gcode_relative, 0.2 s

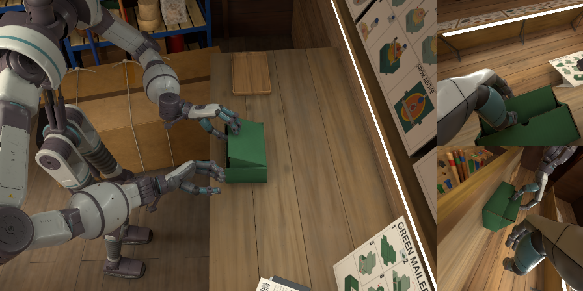R 562 -280 141, 97 -17 -18, 19 98 8, 28, tips 21 33 153, 33 82 155, 9 82 154. L 588 -27 117, 69 -30 -66, -70 -5 -71, 32, tips 22 -35 152, 33 -86 154, 9 -89 154. Base. Camera 694 -1173 1278, -9 68 -73, 100 7 -5

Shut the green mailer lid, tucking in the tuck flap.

T1 G91 G1 X0.5 Y-22.0 Z4.7 A9.7 B3.4 C-4.3 S28.1
T2 G91 G1 X-2.7 Y-0.6 Z-2.3 A-0.5 B3.3 C0.0 S15.9
